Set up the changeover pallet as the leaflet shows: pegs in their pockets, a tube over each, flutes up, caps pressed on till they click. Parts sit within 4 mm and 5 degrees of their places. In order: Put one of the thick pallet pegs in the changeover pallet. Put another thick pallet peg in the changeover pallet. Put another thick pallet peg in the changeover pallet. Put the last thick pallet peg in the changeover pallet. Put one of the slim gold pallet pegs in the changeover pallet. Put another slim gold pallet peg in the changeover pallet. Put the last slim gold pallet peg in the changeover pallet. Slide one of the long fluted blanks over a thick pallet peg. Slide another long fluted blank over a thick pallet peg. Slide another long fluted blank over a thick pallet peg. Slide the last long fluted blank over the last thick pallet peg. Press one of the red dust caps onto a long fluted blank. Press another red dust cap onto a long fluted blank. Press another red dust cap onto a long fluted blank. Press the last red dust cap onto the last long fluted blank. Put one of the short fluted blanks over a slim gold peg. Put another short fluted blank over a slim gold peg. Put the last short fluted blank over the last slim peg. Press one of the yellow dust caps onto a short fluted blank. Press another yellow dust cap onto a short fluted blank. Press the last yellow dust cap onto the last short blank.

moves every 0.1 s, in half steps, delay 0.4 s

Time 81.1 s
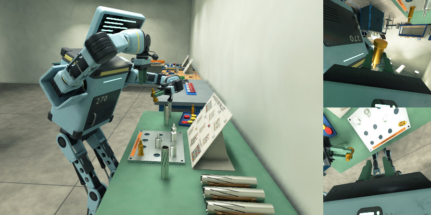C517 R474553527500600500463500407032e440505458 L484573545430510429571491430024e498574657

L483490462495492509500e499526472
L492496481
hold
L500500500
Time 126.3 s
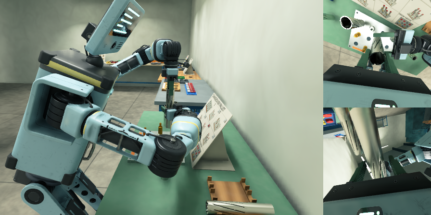C517 R508580505463500593407500463065e503578381 L510560503500600500515500401041e475517569

R534506401486488480500 L532508554
R536508404485484478500 L528524548
R536512402483484478500 L517530528
R536512400481484475500 L507520509
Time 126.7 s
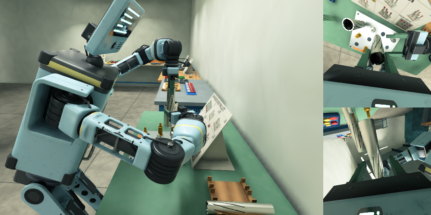C517 R514581490461504592408502461065e500574369 L513558506499600500515500401041e473516571

R537514398481482474500e497460477
R536516402481482474500e498462484
R538518404481482474500e497468488 L498496500
R535518410481482474492
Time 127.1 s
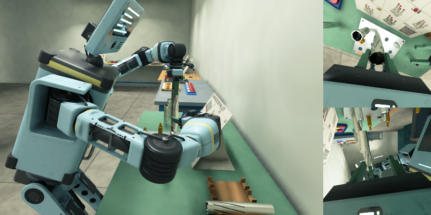C517 R522583468454522586414512451065e498565361 L518564515500600500515500401041e472521575

R535522412479482473500
R534524416479482473500
R536524420479482473500
R535526426479482473500
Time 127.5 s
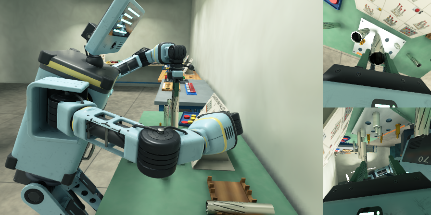C517 R531586447449543575425520438065e497558357 L518564514500600500515500401041e472521575

R533526429479482473500e503476504
R532528433479482473500e500478502
R532530437481482474500e498484500
R529532441481484474500
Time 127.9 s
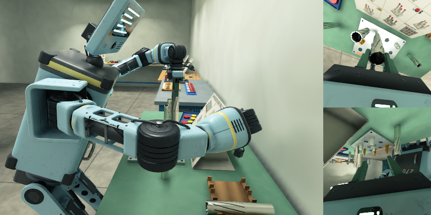C517 R539591428451563561438524425057e498555357 L518564514500600500515500401041e472521575

R529530445479484473500
R528530449479482473500
R528532451481482474500
R530532449481484474500
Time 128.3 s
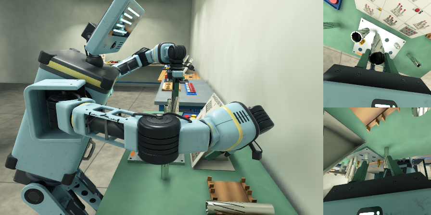C517 R546597413458579544454523414057e498551357 L518564514500600500515500401041e472521575

R530530449479484473500
R530528449479484473500
R528528449481484474500
R528528453483484476500
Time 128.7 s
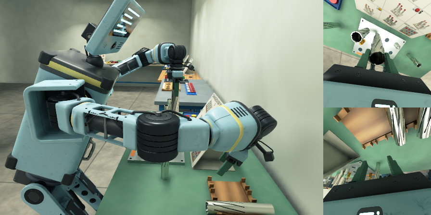C517 R553605400473593524472517405057e497550356 L518564514500600500515500401041e472521575

R525528459483486478500
R518526470486490482500
R510524483492492487500
R505520491495496493500
